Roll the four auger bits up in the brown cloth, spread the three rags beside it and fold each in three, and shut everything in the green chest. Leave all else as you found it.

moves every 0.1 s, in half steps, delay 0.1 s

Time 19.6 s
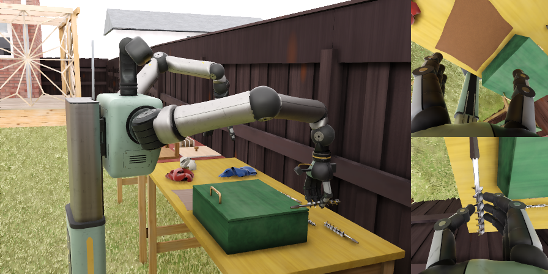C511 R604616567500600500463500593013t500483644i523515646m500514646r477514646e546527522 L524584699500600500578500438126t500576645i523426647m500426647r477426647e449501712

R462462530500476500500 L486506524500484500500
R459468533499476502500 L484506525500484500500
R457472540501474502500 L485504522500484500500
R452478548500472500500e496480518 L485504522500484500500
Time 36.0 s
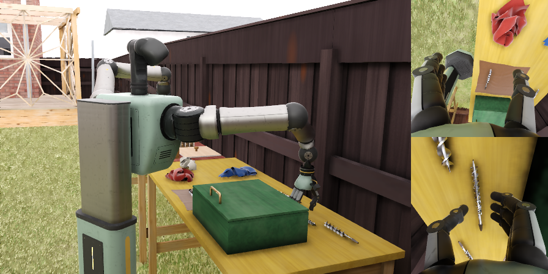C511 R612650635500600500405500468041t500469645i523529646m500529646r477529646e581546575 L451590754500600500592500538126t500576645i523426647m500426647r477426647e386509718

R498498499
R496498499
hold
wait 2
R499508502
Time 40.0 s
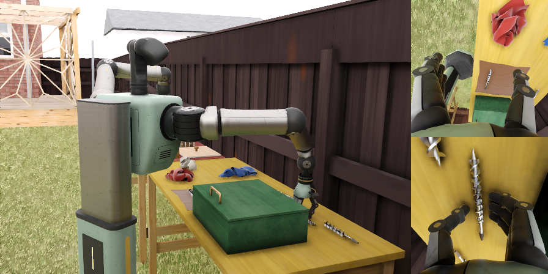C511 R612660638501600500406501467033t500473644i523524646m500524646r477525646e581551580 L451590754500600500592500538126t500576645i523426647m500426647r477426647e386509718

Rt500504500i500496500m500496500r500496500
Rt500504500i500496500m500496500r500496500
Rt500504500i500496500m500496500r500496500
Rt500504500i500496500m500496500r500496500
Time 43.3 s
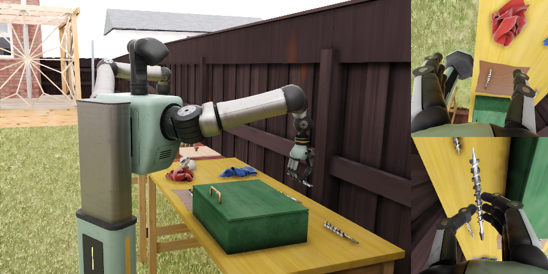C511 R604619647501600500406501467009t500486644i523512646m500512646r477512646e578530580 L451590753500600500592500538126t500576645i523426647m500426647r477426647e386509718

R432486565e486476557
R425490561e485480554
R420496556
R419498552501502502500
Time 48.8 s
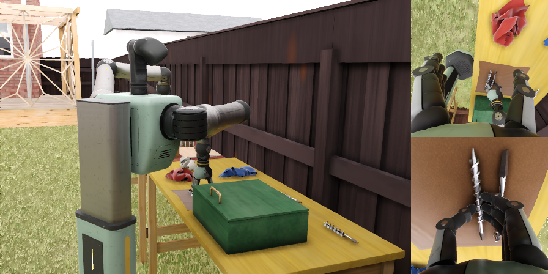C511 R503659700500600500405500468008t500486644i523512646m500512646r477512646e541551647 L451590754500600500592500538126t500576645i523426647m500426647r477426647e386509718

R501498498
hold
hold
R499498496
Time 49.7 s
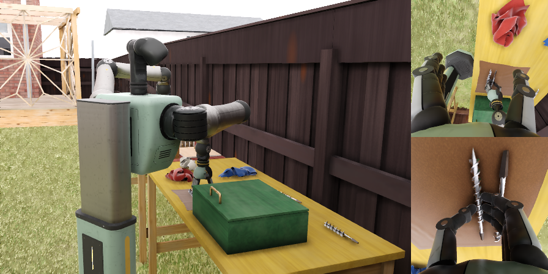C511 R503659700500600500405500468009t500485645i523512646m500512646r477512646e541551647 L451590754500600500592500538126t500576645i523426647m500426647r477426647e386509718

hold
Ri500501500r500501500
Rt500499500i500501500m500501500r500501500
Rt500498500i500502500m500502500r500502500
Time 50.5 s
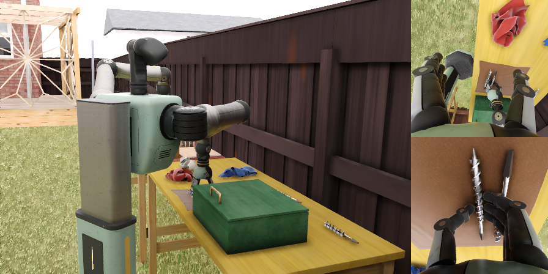C511 R503659700500600500405500468017t500481645i523516647m500516647r477517646e541551647 L451590754500600500592500538126t500576645i523426647m500426647r477426647e386509718

hold
hold
R501484498
R501468498
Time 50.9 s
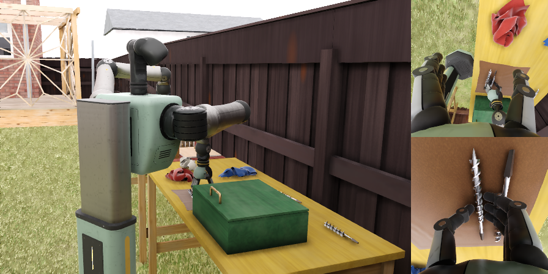C511 R503658700500600500405500468018t500481645i523516647m500516647r477517646e541550647 L451590754500600500592500538126t500576645i523426647m500426647r477426647e386509718

R499462498i500501500m500501500
R499466496
R499478496
Rt500499500i500501500m500501500
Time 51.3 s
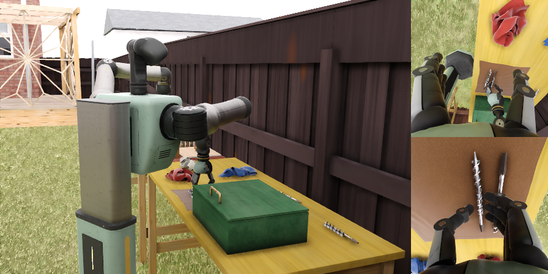C511 R503652700500600500405500468018t500481645i523517647m500517647r477517646e542546646 L451590754500600500592500538126t500576645i523426647m500426647r477426647e386509718

Rr500501500
hold
R503494497t500499500i500501500m500501500r500502500
R511470495t500495500i500505500m500505500r500505500
R521446494t500492500i500508500m500508500r500508500
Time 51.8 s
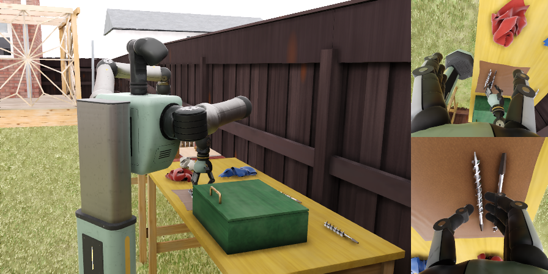C511 R504651700500600500405500468020t500480645i523518647m500518647r477519647e543544645 L451590754500600500592500538126t500576645i523426647m500426647r477426647e386509718

R527434493t500489500i500511500m500511500r500510500
R527432493t500488500i500511500m500511500r500511500
R527432493i500508500m500508500
R529434492e508454481
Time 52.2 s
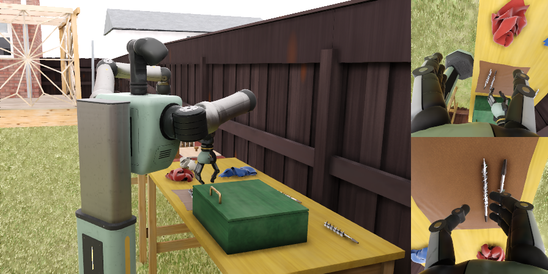C511 R510637699500600500405500468043t500469645i523530647m500530647r477530647e547536640 L451590754500600500592500538126t500576645i523426647m500426647r477426647e386509718

R532438489e505442478
R541444483e509444473
R555456471
R568468461
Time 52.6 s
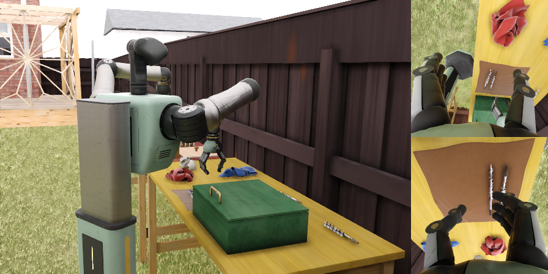C511 R517624697500600500405500468049t500465645i523532647m500532647r477533647e551525633 L451590754500600500592500538126t500576645i523426647m500426647r477426647e386509718

R579478455
R584482451
R586484451
R588484448e536488439
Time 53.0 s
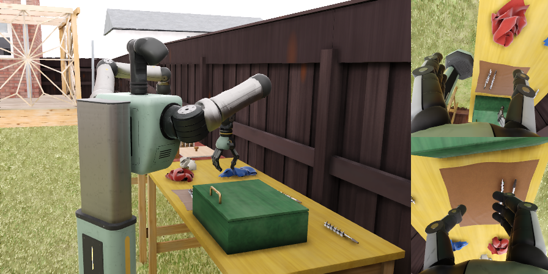C511 R535620687500600500405500468049t500465645i523533647m500533647r477533647e561522620 L451590754500600500592500538126t500576645i523426647m500426647r477426647e386509718

R583486447e530488442
R583488445
R578492442
R577496439
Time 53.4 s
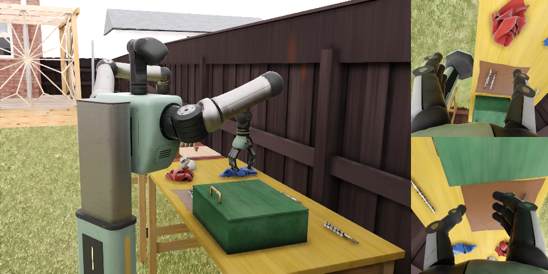C511 R553617676500600500405500468049t500465645i523533647m500533647r477533647e569521605 L451590754500600500592500538126t500576645i523426647m500426647r477426647e386509718

R576498435498498501500
R574500435e520502441
R572502436e516502442
R572502434
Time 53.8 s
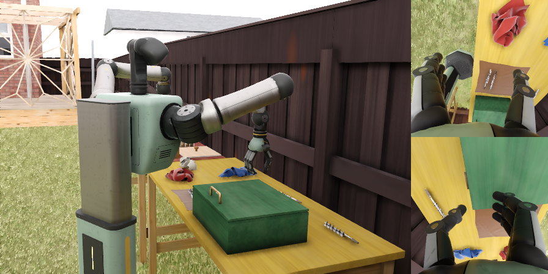C511 R569617663499600500406499467049t500465645i523533647m500533647r477533647e574521590 L451590754500600500592500538126t500576645i523426647m500426647r477426647e386509718

R574500433499500498500
R574500433
R572502436
R572502434
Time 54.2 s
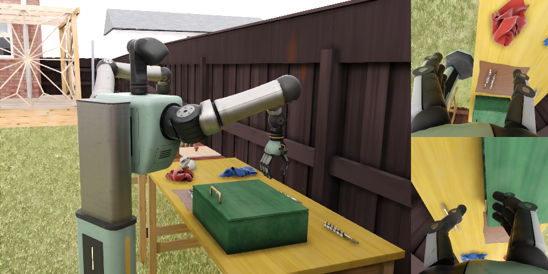C511 R586618648500600500406500467049t500465645i523533647m500533647r477533647e577524577 L451590754500600500592500538126t500576645i523426647m500426647r477426647e386509718

R572500436
R572500434
R572500436500498500500
R574502433
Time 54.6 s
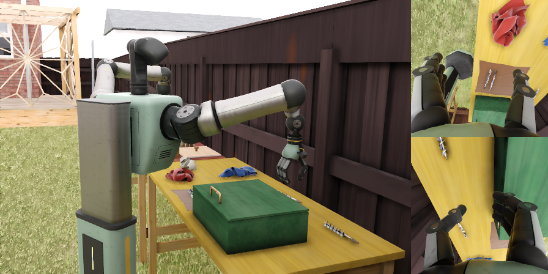C511 R602618635500600500406499467049t500465645i523533647m500533647r477533647e577528566 L451590754500600500592500538126t500576645i523426647m500426647r477426647e386509718

R572500434
R570500436499500498500
R567504441e500504492
R562508445e499502498
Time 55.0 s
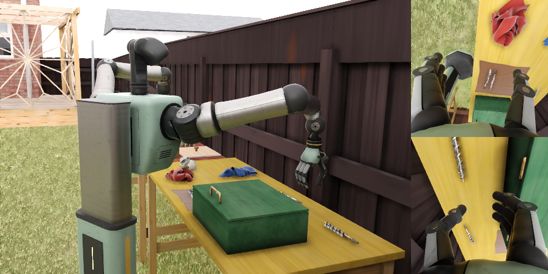C511 R618619621499600500406499466049t500465645i523533647m500533647r477533647e577530561 L451590753500600500592500538126t500576645i523426647m500426647r477426647e386509718

R554514453
R543522460
R537528466
R534530471e509530510
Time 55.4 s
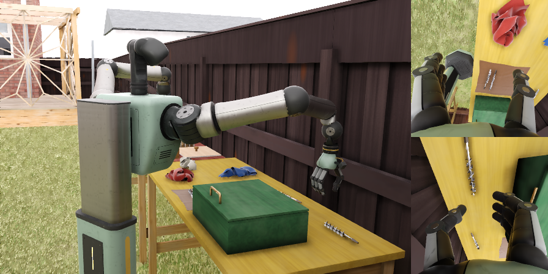C511 R629623611499600500406499466050t500465645i523533647m500533647r477533647e578533561 L451590753500600500592500538126t500576645i523426647m500426647r477426647e386509718

R529534476e509534510
R525538477
R515542486
R508548492e505530511
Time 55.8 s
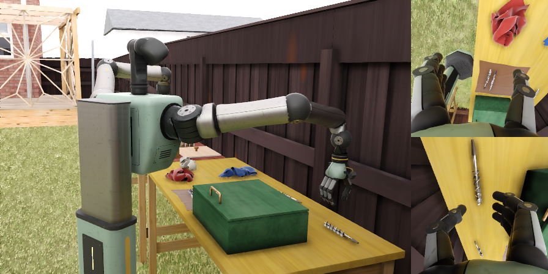C511 R636632606499600500406499466050t500465645i523533647m500533647r477533647e580539563 L451590753500600500592500538126t500576645i523426647m500426647r477426647e386509718

R503552497e506540509
R499554498e506540507
R498554499e505534511
R498550499
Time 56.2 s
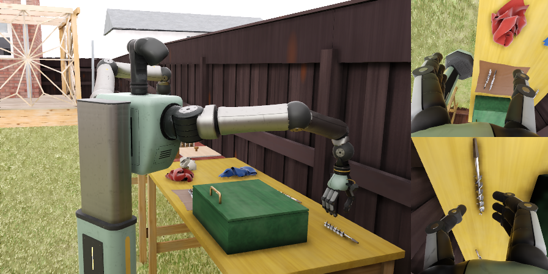C511 R637644605500600500406499466050t500465645i523533647m500533647r477533647e581547564 L451590753500600500592500538126t500576645i523426647m500426647r477426647e386509718

R498530501
hold
hold
hold
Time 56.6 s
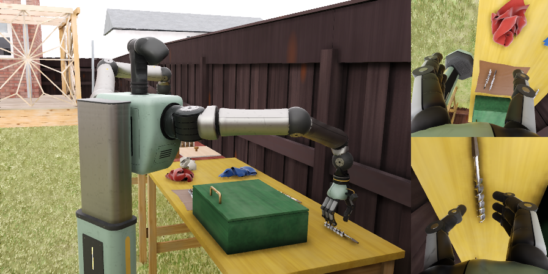C511 R637649605500600500406500466050t500465645i523533647m500533647r477533647e581549565 L451590753500600500592500538126t500576645i523426647m500426647r477426647e386509718

hold
hold
R496498499
R494498502
hold
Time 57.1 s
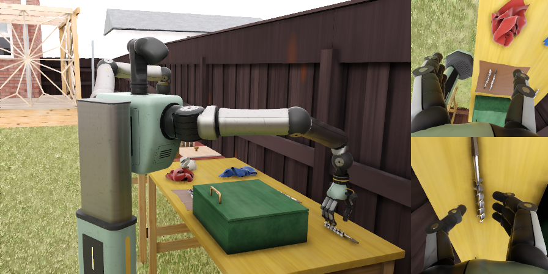C511 R636649605500600500406500466050t500465645i523533647m500533647r477533647e581549565 L451590753500600500592500538126t500576645i523426647m500426647r477426647e386509718

hold
hold
R497508497
R497520497
R497524497
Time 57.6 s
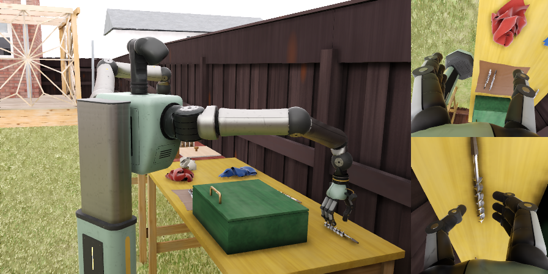C511 R636651605500600500406500466050t500465645i523533647m500533647r477533647e581550565 L451590753500600500592500538126t500576645i523426647m500426647r477426647e386509718

R498524499e502524508
R497524497e500522508
R497522497
R498510499
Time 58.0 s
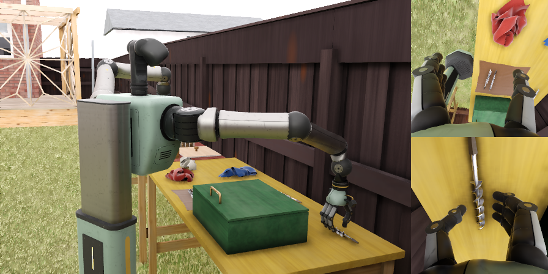C511 R636657605500600500406500466050t500465645i523533647m500533647r477533647e581553566 L451590754500600500592500538126t500576645i523426647m500426647r477426647e386509718

hold
hold
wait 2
R498498501
R498500501
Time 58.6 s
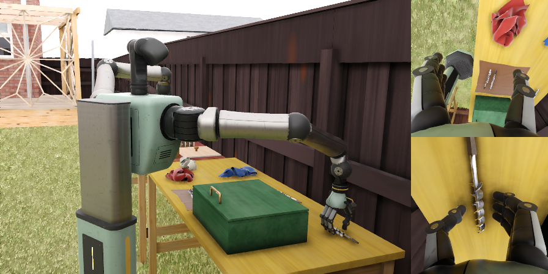C511 R636658605500600500406500466050t500465645i523533647m500533647r477533647e581553566 L451590753500600500592500538126t500576645i523426647m500426647r477426647e386509718

hold
R498500499
R498502499
R498502501
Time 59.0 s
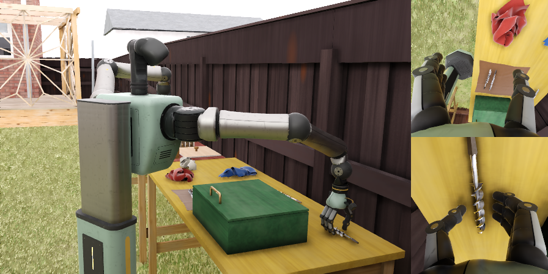C511 R636658605500600500406500466050t500465645i523533647m500533647r477533647e581554566 L451590753500600500592500538126t500576645i523426647m500426647r477426647e386509718

R496502501
R496502499
R498502499
hold
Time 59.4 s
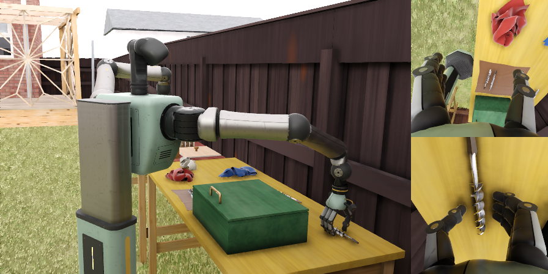C511 R636659605500600500406500466050t500465645i523533647m500533647r477533647e581554566 L451590753500600500592500538126t500576645i523426647m500426647r477426647e386509718

R498502501
R498502499499500498500
R498498499500500500500
Rm500501500
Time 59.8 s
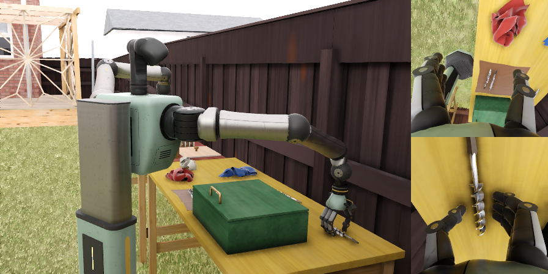C511 R636660605500600500406500466049t500465645i523533647m500532647r477533647e581555567 L451590753500600500592500538126t500576645i523426647m500426647r477426647e386509718

hold
hold
hold
hold
R498498499501500498500t500502500i500498500m500498500r500498500
